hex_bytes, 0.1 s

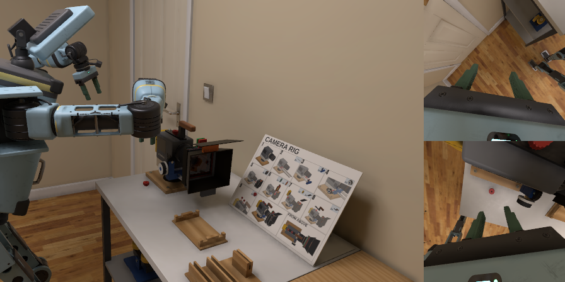R -230 414 1322, 0 100 0, 90 0 -44, 43. L -540 304 1645, 28 94 17, -35 27 -90, 70. Base. Camera 1474, 2 29 96, 100 -6 0

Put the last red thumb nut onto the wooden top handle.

80080080080080156A9CF8008008008008008005D6800800800
